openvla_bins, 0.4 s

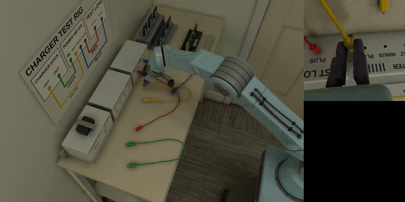R -29 -79 1151, -38 48 79, -13 82 -56, 11. Camera 967, -3 -57 -82

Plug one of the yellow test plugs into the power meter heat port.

95 179 91 129 145 154 0
